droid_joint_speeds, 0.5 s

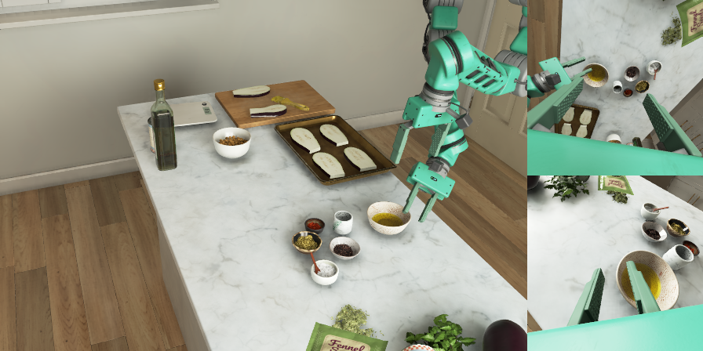R joints -74 4 27 43 123 36 24, 270 362 63, 57 58 -58, 82 -43 38, 37. L joints 35 -44 82 78 126 149 -165, 334 432 306, 12 -6 -99, 95 31 9, 104. Torso joints 547. Base. Camera 861 1466 960, -14 -83 -55, -99 16 2

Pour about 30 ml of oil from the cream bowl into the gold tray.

[0.03, 0.10, -0.13, -0.08, -0.09, -0.10, 0.15, 0.64, 0.00, 0.00, 0.00, 0.00, 0.00, 0.00, 0.00, 0.00, 0.000, 0.000, 0.000, 0.000]
